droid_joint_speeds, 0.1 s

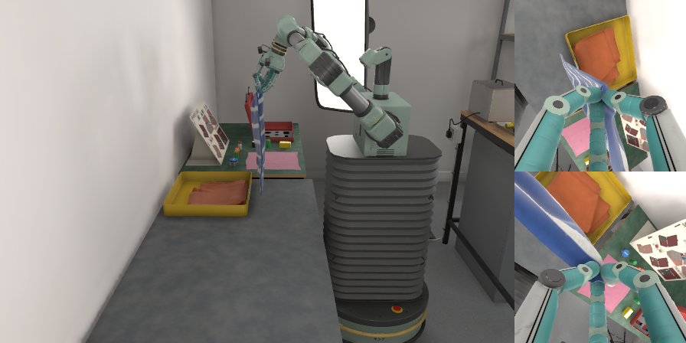R joints 141 24 -102 84 -103 113 -83, 510 -115 1215, 42 0 -91, 23 -97 11, 4, tips 0 -10 147, 6 6 146, -11 2 147. L joints 136 22 -93 83 -112 120 35, 511 100 1214, 42 0 -91, 88 25 40, 4, tips 0 12 146, 10 0 147, -4 -6 145. Torso joints 248. Base. Camera 452 1816 1542, 4 -93 -37, -100 -4 -2

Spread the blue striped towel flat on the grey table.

[0.00, 0.00, 0.00, 0.00, 0.00, 0.00, 0.00, 0.83, 0.000, 0.000, 0.000, 0.000, 0.000, 0.000, 0.000, 0.000, 0.000, 0.00, 0.00, 0.00, 0.00, 0.00, 0.00, 0.00, 0.84, 0.000, 0.000, 0.000, 0.000, 0.000, 0.000, 0.000, 0.000, 0.000, 0.000, 0.000, 0.000, 0.00]
